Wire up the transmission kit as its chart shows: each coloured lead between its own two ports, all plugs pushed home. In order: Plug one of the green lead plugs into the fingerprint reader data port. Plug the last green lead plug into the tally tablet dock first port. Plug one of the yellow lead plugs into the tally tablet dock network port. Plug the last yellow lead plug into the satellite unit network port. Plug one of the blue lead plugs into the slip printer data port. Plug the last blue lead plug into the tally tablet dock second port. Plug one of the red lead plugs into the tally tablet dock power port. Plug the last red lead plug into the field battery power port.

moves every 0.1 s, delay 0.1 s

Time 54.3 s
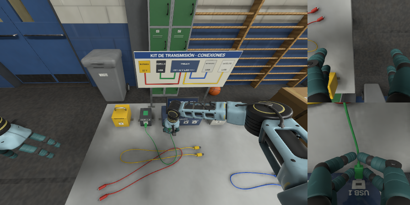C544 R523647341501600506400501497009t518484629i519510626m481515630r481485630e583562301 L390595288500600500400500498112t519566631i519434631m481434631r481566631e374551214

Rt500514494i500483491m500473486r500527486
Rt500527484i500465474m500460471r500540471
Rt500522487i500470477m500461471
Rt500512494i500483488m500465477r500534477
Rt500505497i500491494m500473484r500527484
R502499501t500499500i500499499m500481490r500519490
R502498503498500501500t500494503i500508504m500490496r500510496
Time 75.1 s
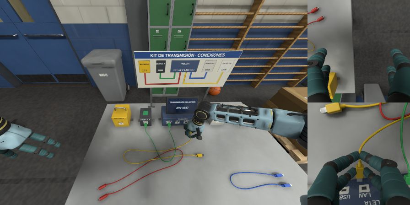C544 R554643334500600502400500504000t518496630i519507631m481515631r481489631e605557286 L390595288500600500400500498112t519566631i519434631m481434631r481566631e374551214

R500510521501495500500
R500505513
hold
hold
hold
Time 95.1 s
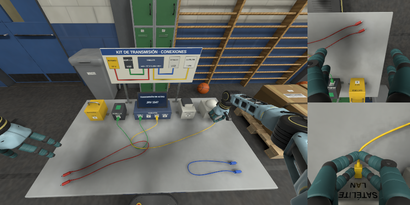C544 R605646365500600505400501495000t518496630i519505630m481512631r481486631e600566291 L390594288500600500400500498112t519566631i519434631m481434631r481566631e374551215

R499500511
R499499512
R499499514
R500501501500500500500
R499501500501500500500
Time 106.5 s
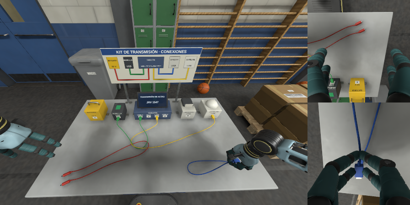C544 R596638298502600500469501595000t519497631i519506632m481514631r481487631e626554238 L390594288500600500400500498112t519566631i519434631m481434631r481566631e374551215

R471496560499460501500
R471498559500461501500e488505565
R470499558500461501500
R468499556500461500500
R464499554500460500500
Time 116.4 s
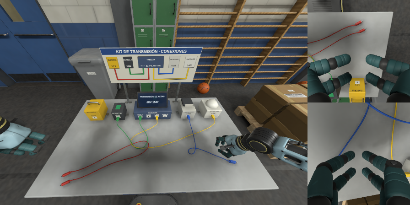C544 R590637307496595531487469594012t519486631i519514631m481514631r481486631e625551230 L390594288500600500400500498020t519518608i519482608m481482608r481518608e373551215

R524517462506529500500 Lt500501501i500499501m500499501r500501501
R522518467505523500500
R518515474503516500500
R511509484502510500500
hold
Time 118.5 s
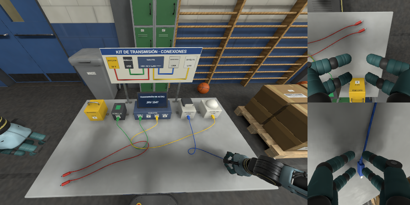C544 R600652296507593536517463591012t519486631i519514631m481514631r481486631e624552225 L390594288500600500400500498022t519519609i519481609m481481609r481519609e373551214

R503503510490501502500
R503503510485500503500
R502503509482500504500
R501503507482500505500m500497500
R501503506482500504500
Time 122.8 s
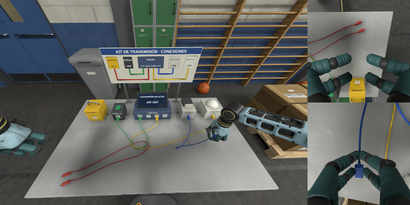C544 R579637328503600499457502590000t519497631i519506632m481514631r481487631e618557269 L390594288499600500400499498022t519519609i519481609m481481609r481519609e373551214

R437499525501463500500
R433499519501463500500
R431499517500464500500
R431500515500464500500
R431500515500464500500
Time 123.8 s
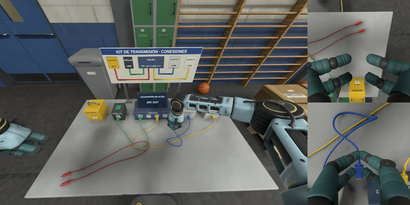C544 R522641346504600501400504504000t519497631i519506632m481514631r481487631e581561301 L390594288500600500400500498022t519519609i519481609m481481609r481519609e374551214

R475518527501487501500
R491514525501494501500
R498510519
R501505511
R502502505
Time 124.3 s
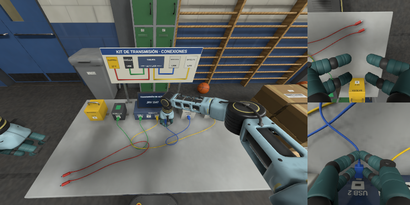C544 R517645354503600501400503496000t519497631i519506632m481514631r481487631e569566304 L390594288500600500400500498022t519519609i519481609m481481609r481519609e374551214

hold
hold
hold
hold
hold
hold
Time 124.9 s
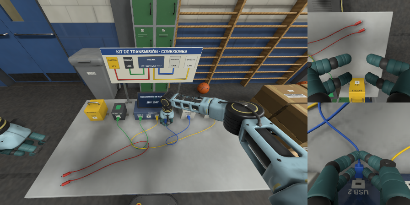C544 R518646355503600502400503496000t519497631i519506632m481514631r481487631e569566304 L390594288500600500400500498022t519519609i519481609m481481609r481519609e374551214

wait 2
R502499500
R502499502
R502499504
R502500506
R502500506
R501500506501499500500
R501499507
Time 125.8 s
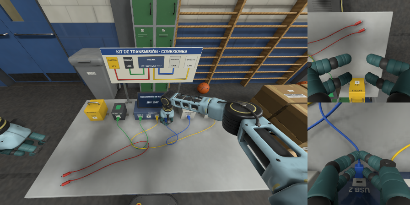C544 R518646357503600501400503496000t519497631i519506632m481514631r481487631e568566304 L390594288500600500400500498022t519519609i519481609m481481609r481519609e374551214

R500499507
R501500507
R500500507
R501500508
R501500509
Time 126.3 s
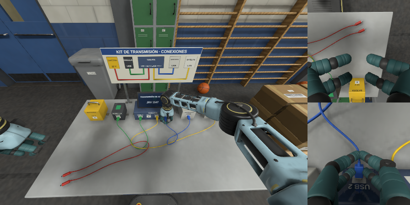C544 R518646360503600502400503495000t519497631i519506632m481514631r481487631e565567305 L390594288500600500400500498022t519519609i519481609m481481609r481519609e374551214

R501500510
R501500512
R501500511
R501500512
R501500500
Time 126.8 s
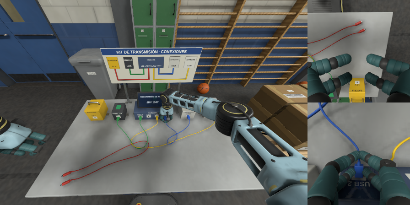C544 R518646362503600502400503495000t519497631i519506632m481514631r481487631e562568306 L390594289500600500400500498022t519519609i519481609m481481609r481519609e374551216

R501500499500500500500
hold
R501500499
hold
hold
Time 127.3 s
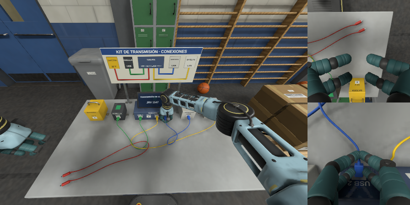C544 R518646361503600502400503495000t519497631i519506632m481514631r481487631e563567305 L390594288500600500400500498022t519519609i519481609m481481609r481519609e374551214

R501500498
R501500497
hold
R501500497
hold
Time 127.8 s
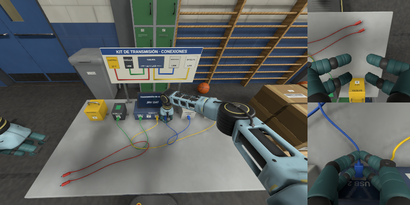C544 R518646361503600502400503495000t519497631i519506632m481514631r481487631e564567304 L390594288500600500400500498022t519519609i519481609m481481609r481519609e374551213

hold
R501500498t500527481i500460468r500539473
R501500499t500518488i500470479m500470483r500530482
Rt500498497i500493494m500489495r500511495
R501499499t500485500i500511499m500504500r500495500
R501495497t500485500i500514500m500506500r500493500
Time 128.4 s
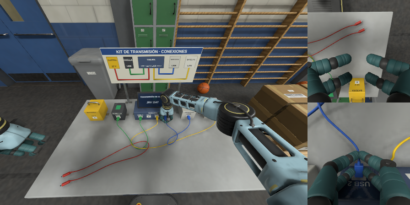C544 R518646361503600502400503495000t519492630i519507630m481515631r481485631e564567304 L390594288500600500400500498022t519519609i519481609m481481609r481519609e374551214

R501489495t500488501m500506500r500493500
R502479492r500496500
R502473490m500501500r500499500
R501477491
hold
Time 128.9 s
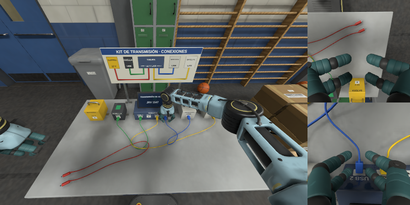C544 R518638358503600502400503495023t519480631i519520631m481521631r481479631e569564304 L390594288500600500400500498022t519519609i519481609m481481609r481519609e374551214

R501495497500501500500
hold
hold
hold
R509492493t500488500i500512500m500512500r500488500 L502505497500494500500
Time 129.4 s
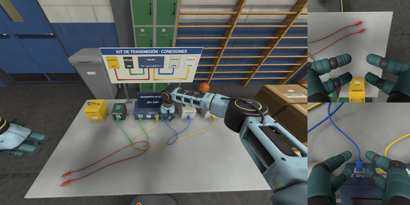C544 R518637358503600502400503496024t519480631i519520631m481521631r481479631e570563304 L390594288500600500400500498022t519519609i519481609m481481609r481519609e374551214

R518484485t500476500i500524500m500524500r500477500 L502512496500486500500
R531474476t500467500i500534500m500534500r500467500e544482489 L503521494500477500500
R541468468t500467500i500536500m500535500r500464500e555478482 L504527493500470500500
R548468462i500526499m500526499r500474499e560479475 L505531493500466500500
R551470459499500501500t500488499e558482470 L504533493500464500500
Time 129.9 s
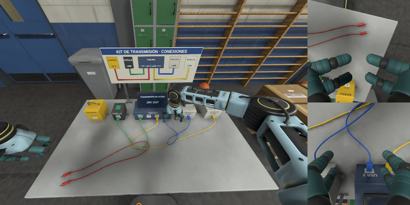C544 R530628349503600503400503496106t519438632i519561632m481561632r481439632e587556300 L391603286500600500405500467022t519519609i519481609m481481609r481519609e375551211

R553474457 L504534494500463500500e501498499
R554477457 L503534495500463500500e500500500
R555481456 L503534495500463500500
R556483456498501500500 L502533496501463500500
R556485455 L501533496501463501500
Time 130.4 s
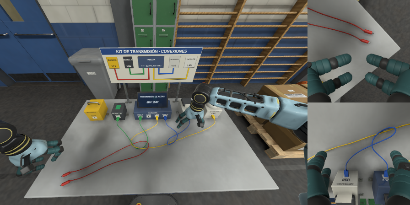C544 R552618332502600503400502496112t519434631i519566631m481567631r481434631e610552282 L392617285500600499435500424022t519519609i519481609m481481609r481519609e375550211

R557486455 L501533496501464501500
R557486455498501500500 L500533496500464500500
R556487455 L500533497500464500500
R556487455 L499534497500463500500e496504509
R556487455499500501500 L498534497501463500500e497505509
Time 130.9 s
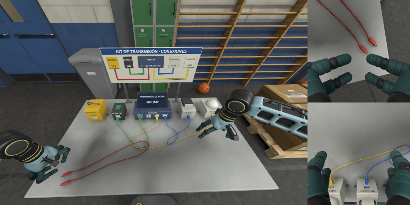C544 R575613315501600502400501497112t519434631i519566631m481567631r481434631e624552255 L391631284500600499482499402022t519519609i519481609m481481609r481519609e373550215

R556487455 L498534497501463500500e497505510
R555487455498501501500 L497533497501464500500e497504511
R552488458 L497531497500466500500e496503512
R547490462e491509444 L496528498500470500500e497504511
R537492470 L496522499501476500500
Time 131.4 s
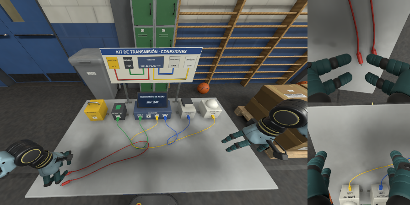C544 R597608298499600502400499498112t519434631i519566631m481567631r481434631e624554226 L390645283501600499531499405022t519519609i519481609m481481609r481519609e372552220

R528494477 L497516499501482500500
R517496486 L499509499501489500500
hold
L500501499
hold
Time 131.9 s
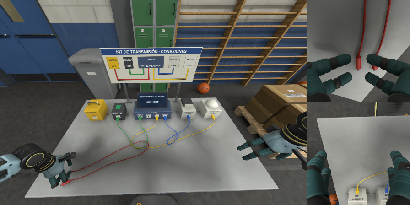C544 R604606292500600501400500498112t519434631i519566631m481567631r481434631e622555218 L390649283501600500547500412022t519519609i519481609m481481609r481519609e372552221

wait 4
R499500499 L500499499
hold
hold
L500500499
hold
hold
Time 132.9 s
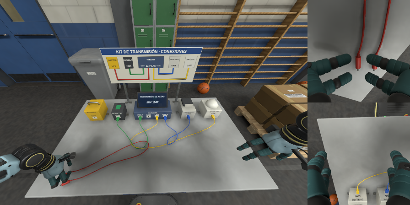C544 R604606292500600501400500498112t519434631i519566631m481567631r481434631e622555218 L390649283501600500547500412022t519519609i519481609m481481609r481519609e372552221

L501511501
L501522502499500501500
R500500500 L501528502
L501527501
L500521500500501500500
L500515499
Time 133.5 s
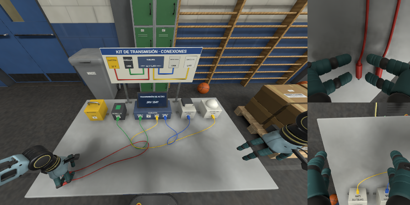C544 R604606292500600501400500498112t519434631i519566631m481567631r481434631e623555218 L390658283500600499547499412022t519519609i519481609m481481609r481519609e371554229

L500508499
hold
Li500499501r500501501
Lm500499502
Li500499502r500501502
Lt500502502
Lt500496501i500504501m500504501r500496501
hold
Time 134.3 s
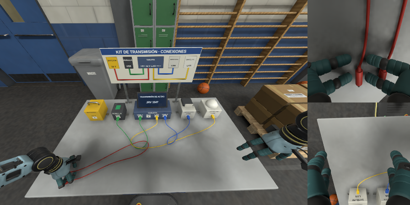C544 R604607292500600501400500498112t519434631i519566631m481567631r481434631e622555218 L390660284500600500546500411020t519518608i519482608m481482608r481518608e370554230

Lt500496501i500504501m500504501r500496501
Lt500496501i500504501m500504501r500496501
Lt500496501i500504501m500504501r500496501
Lt500496501i500504501m500501501r500498501
Lt500496501i500504501m500498501r500502501
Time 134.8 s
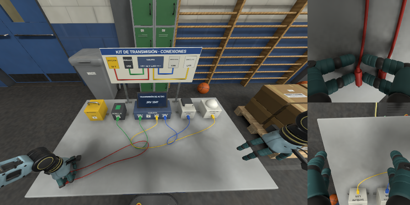C544 R604607292500600501400500498112t519434631i519566631m481567631r481434631e622555218 L390660284500600499546500411006t519511608i519488608m481487608r481512608e370555230

Lt500496501i500504501
Lt500496501i500504501
Lt500496501i500504501
Lt500500501i500500501m500500501r500500501
Lt500496497i500507495m500508496r500492496
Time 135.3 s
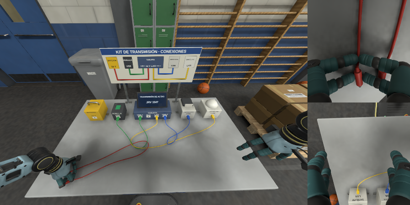C544 R604607292500600501400500498112t519434631i519566631m481567631r481434631e622555218 L390660284500600500546500411000t519506609i519492609m481486608r481514608e370554230

Lt500491492i500514488m500515489r500485489
Lt500488489i500518483m500518484r500482484
Lt500489491i500517485m500517486r500483486
Lt500490492i500516486
Li500515487
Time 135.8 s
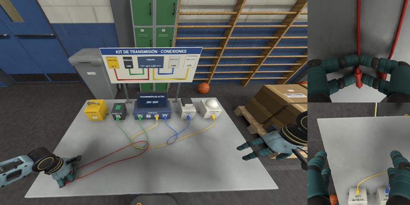C544 R604607292500600501400500498112t519434631i519566631m481567631r481434631e622555218 L390660284500600499546499411000t519505606i519494606m481489606r481511606e370555230

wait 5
L499491499
L501479501500501500500
L507462511500506500500
L516452523500513500500
L526456539500522500500
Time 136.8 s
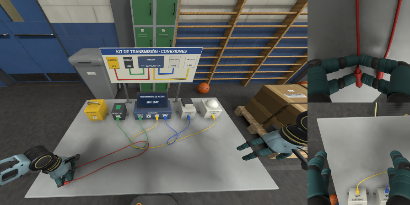C544 R604606292500600501400500498112t519434631i519566631m481567631r481434631e623555218 L392651286500600499541500409000t519505606i519494606m481489607r481510607e371553227

L534468551500530500500
L540483561500535500500
L542493565500537500500
L543497565500538500500e514507576
L544498563501539500500e521504574
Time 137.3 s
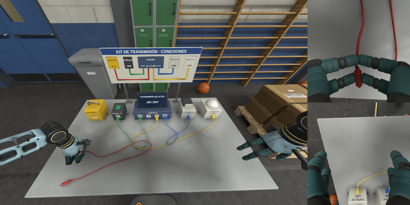C544 R604606292500600501400500498112t519434631i519566631m481567631r481434631e623555218 L405643307500600499501499400000t519505606i519494606m481489607r481510607e372557250

L548498557501539500500
L554498549501539500500
L563499537501539500500
L570499527501539500500
L574500519501538499500e540505548
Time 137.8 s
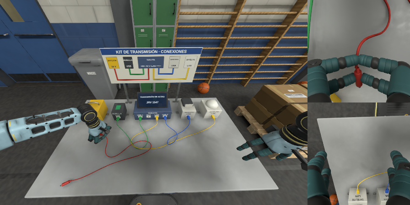C544 R604607292500600501400500498112t519434631i519566631m481567631r481434631e622555217 L426643329499600499448499415000t519505606i519494606m481489607r481510607e384559276

L576499516501538499500e544505545
L576499515501538499500e549504543
L576499516501538499500e554505540
L576499517501538499500
L575501517501538499500
